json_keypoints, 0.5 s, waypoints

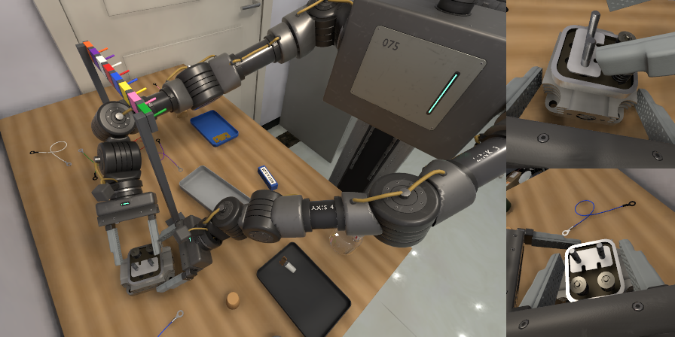R 744 -214 93, 41 73 -55, 87 -49 0, 64. L 717 -192 32, 73 -41 -55, -49 -87 0, 104. Base. Camera 753 79 622, -51 -40 -76, -67 74 6
{"right": {"points": [694.6, -301.6, 158.2, 707.4, -193.5, 92.7, 780.5, -234.4, 92.9]}, "left": {"points": [629.9, -142.5, 98.0, 687.0, -246.0, 32.4, 748.0, -137.4, 32.4]}, "base": [0.0, 0.0, 0.000]}

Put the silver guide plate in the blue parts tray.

{"right": {"points": [696.1, -293.2, 155.0, 709.1, -185.2, 89.4, 782.1, -226.2, 89.6]}, "left": {"points": [631.4, -143.5, 94.1, 694.3, -236.8, 28.2, 744.1, -147.8, 28.6]}, "base": [0.5, 0.0, 0.001]}
